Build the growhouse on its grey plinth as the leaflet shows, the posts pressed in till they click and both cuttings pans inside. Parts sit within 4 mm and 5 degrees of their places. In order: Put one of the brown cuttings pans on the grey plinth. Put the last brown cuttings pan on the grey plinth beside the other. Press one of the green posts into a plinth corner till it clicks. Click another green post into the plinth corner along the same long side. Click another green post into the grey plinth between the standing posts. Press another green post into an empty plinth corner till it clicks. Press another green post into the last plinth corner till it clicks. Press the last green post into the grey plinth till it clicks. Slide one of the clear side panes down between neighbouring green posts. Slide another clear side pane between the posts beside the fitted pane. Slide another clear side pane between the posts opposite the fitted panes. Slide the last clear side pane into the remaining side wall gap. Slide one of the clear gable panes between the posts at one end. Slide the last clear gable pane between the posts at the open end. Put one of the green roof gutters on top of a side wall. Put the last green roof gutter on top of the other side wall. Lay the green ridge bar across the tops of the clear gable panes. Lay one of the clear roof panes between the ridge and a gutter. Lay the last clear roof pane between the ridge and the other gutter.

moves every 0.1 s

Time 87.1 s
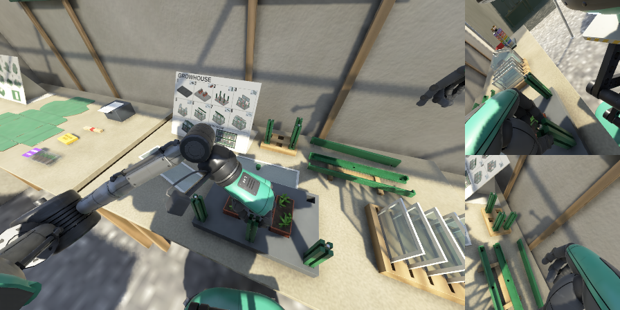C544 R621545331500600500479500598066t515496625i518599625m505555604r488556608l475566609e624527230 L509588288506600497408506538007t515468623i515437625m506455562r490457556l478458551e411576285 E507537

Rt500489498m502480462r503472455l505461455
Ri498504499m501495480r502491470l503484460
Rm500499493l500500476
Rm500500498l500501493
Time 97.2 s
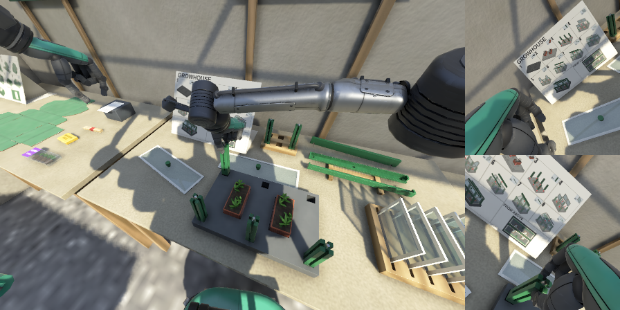C544 R491581344499600502539499592009t515530624i515563625m507545562r490543556l478542551e562521292 L403543358500600500454500411019t515477624i515430625m507456574r490460566l479461559e379543270 E507537

R500510500
hold
hold
hold
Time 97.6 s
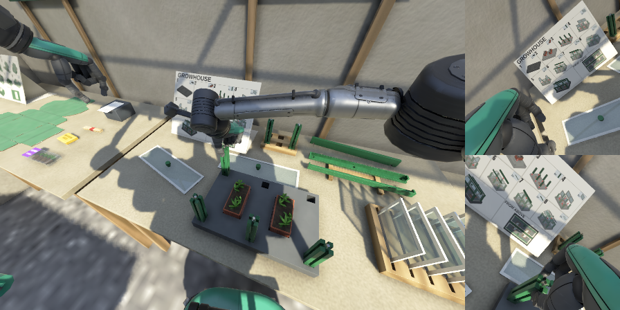C544 R491584344499600502539499592009t515530624i515563625m507545562r490543556l478542551e562523292 L403543358500600500454500411019t515477624i515430625m507456574r490460566l479461559e379543270 E507537

hold
R500504499501500500500t503524492i504477491m500500501
R500508498502501499500t505537483i507465482r500500501
R500511498503501499500t506541478i509460477
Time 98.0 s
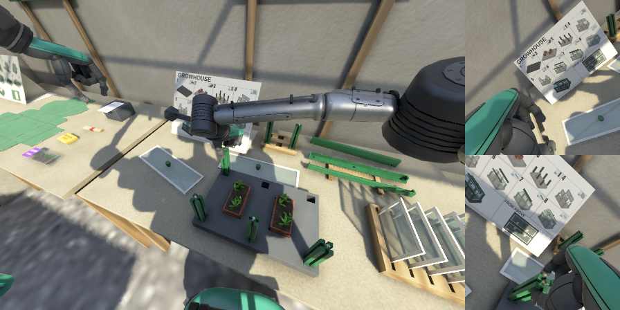C544 R491586344500600504540497592008t515531624i515563625m507545563r490543556l478542551e562523292 L403543358500600500454500411019t515477624i515430625m507456574r490460566l479461559e379543270 E507537

R500511498503500499500t506542478i509459476r499500500
R500513499
R500514499m500500499e496504501
R500519499
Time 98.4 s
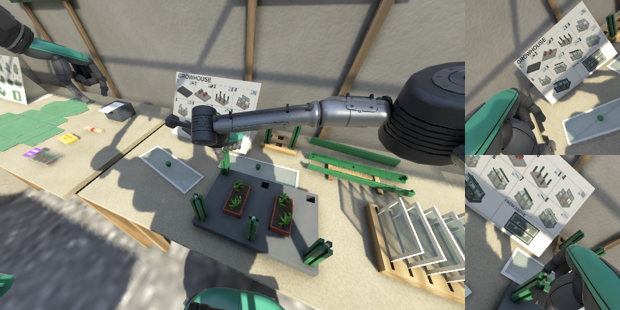C544 R491589345500600507540493592006t515534623i515564625m507545563r489543556l478542551e561525293 L403543358500600501454501411019t515477624i515430625m507456574r490460566l479461559e379543271 E507537

R501522500
R501522500 L500502503500500500500
hold
hold
hold
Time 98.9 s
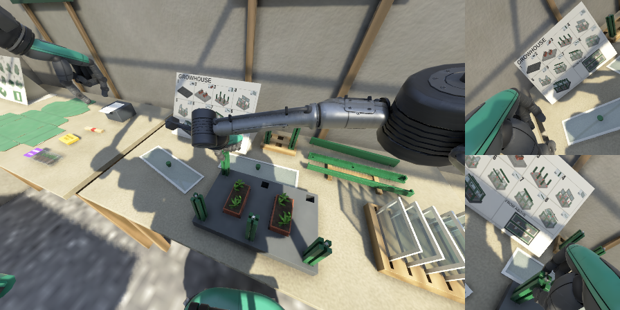C544 R491590345500600508540493592005t515536622i515566625m507545562r489543556l478542551e561525294 L403543358500600501454501411019t515477624i515430625m507456574r490460566l479461559e379543271 E507537

R502514502
R502508502
R502502502
R502497501
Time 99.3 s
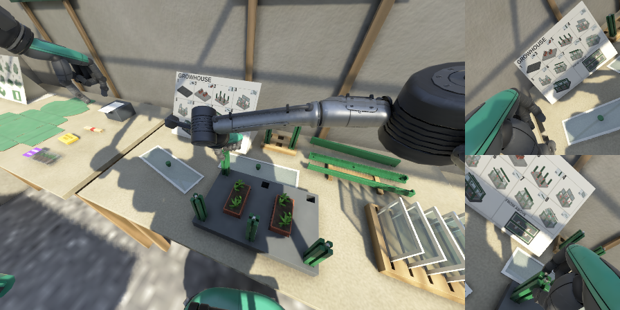C544 R491589344500600506539494592005t515535623i515566625m507545562r489543556l478542551e561525293 L403543358500600501454501411019t515477624i515430625m507456574r490460566l479461559e379543270 E507537

R501497501
hold
hold
hold
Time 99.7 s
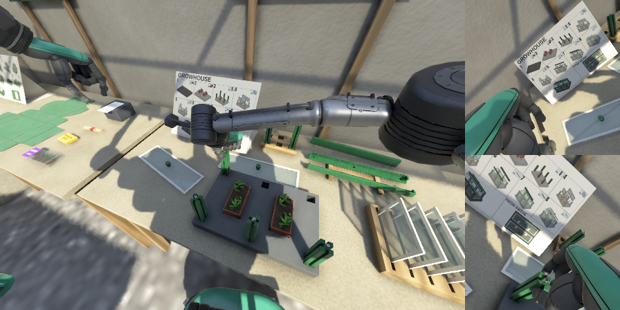C544 R491589343500600506539495592006t515535623i515566625m507545562r489543556l478542551e561525293 L403543358500600501454501411019t515477624i515430625m507456574r490460566l479461559e379543270 E507537

Rt504530486i507465485
Rt501511497i502487497
Rt500499500i500501500
Ri500502500
Rt500500499i500503499
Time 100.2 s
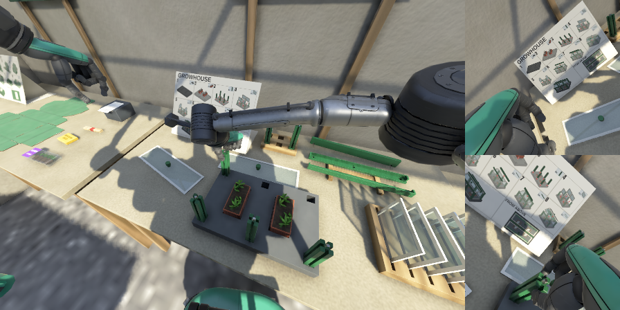C544 R491588344500600506539495592010t515531624i515567625m507545562r489543556l478542551e561524292 L403543358500600501454501411019t515477624i515430625m507456574r490460566l479461559e379543270 E507537

Rt500500499
Rt500495500i500505500m500499502r500499501l500499501
Rt500492501m500499506r500499504l500499504
R500499500t500492501i500502501l500499503
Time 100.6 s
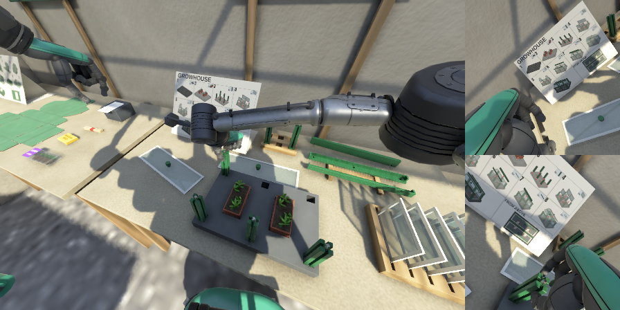C544 R491588344500600506539495592016t515527624i515572625m507544565r490542558l478541552e561524292 L403543358500600501454501411019t515477624i515430625m507456574r490460566l479461559e379543270 E507537

R500492500t500496501i500499500m500500506r500499507l501499505
R501484500i500498500m500500506l501499504
R505478503r500499505l501499504e505486497
R510474508m499499503
